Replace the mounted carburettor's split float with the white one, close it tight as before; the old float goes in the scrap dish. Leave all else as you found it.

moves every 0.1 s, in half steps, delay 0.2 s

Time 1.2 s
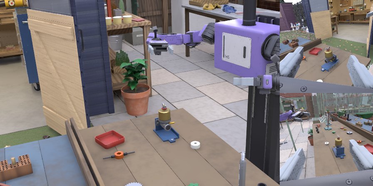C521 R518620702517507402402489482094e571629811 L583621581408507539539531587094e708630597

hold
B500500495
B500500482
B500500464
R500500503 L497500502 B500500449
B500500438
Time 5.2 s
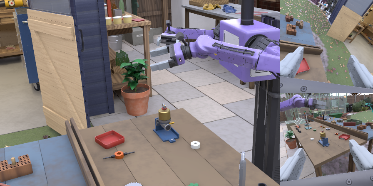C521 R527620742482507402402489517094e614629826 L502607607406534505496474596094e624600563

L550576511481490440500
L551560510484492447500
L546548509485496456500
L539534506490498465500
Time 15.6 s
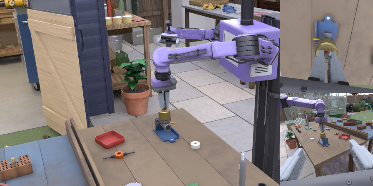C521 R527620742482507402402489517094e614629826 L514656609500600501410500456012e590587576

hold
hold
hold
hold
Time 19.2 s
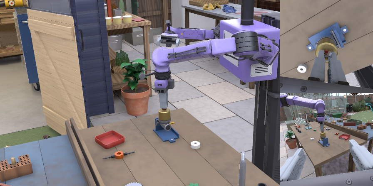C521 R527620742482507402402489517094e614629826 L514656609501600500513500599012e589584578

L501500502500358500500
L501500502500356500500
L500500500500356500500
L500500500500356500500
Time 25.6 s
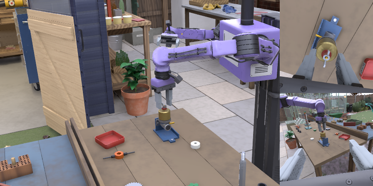C521 R527620742482507402402489517094e614629826 L514655609500600501407500463043e590585577

L500500500500642500500
L500500500500642500500
L500500500500642500500
L500500500500644500500
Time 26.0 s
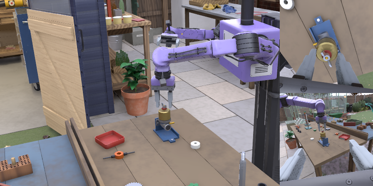C521 R527620742482507402402489517094e614629826 L514656609500600501409500542043e590584578

L500502500500644500500
L500502500500644500500
L500502500500642500500
L500500500500642500500
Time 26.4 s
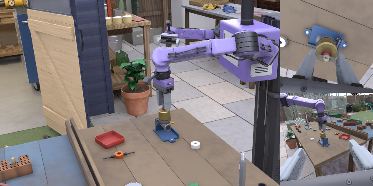C521 R527620742482507402402489517094e614629826 L514656609501600500470500595043e589584578

L500500500500636500500
L500500500502598499500
hold
hold
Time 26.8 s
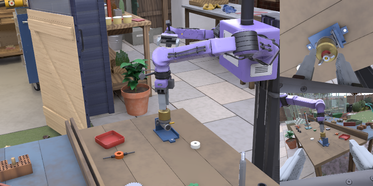C521 R527620742482507402402489517094e614629826 L514656609501600499543500590043e589583579

L500500500500504500460
L500500500500502500460
L500500500500500500462
hold
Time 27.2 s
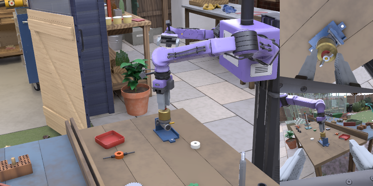C521 R527620742482507402402489517094e614629826 L514656609501600500551500586012e589583579

L500498500500492500500
L500498500500454500500
L501498502500410500500
L501498502500376500500
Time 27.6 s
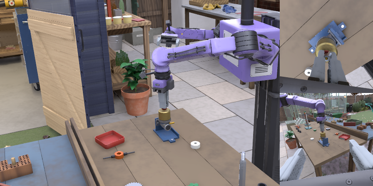C521 R527620742482507402402489517094e614629826 L514656609501600500545500589012e589583579

L501498502500362500500
L501498502500358500500
L501498502500358500500
L501498502500358500500e502512493
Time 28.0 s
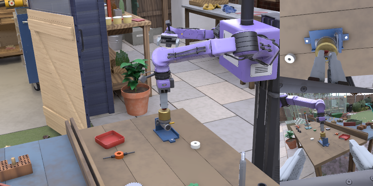C521 R527620742482507402402489517094e614629826 L514656609501600500473500596012e589584578

L501498502498358501500
L501498502498356501500
L501498502500356500500
L501498502500358500500
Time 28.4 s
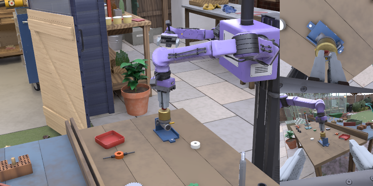C521 R527620742482507402402489517094e614629826 L514656609500600501411500545012e590585577

L501498502500358500500
L501498502500358500500
L500498500500364500531
L500498500500402500500
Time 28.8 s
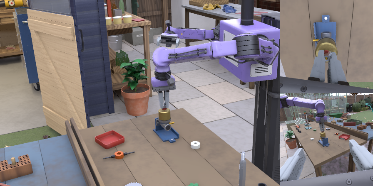C521 R527620742482507402402489517094e614629826 L514656609500600501406500466012e590586577

L500498500500446500500
hold
L500502500500502500500
L500502500500544500500
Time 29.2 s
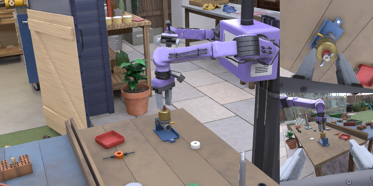C521 R527620742482507402402489517094e614629826 L514656609499600500429500430043e590587576

L500500500500590500500
L500498500500624500500
L500498500500638500500
L500500500500642500500
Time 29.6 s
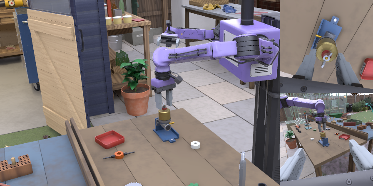C521 R527620742482507402402489517094e614629826 L514656609500600501407500462043e590586577

L502500499500642500500
L502500499500642500500
L500500500500644500500
L500500500500644500500
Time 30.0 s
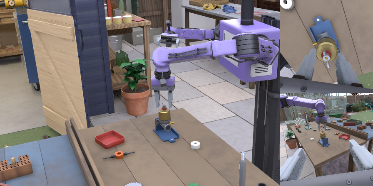C521 R527620742482507402402489517094e614629826 L514656609500600501409500542043e590585577

L500500500500644500500
L500500500500642500500
L500500500500642500500
L500500500500642500500
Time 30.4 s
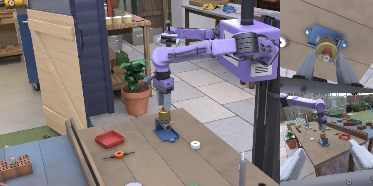C521 R527620742482507402402489517094e614629826 L514656609501600500470500595043e589584578

L500500500500636500500
L500500500500598500500
hold
hold
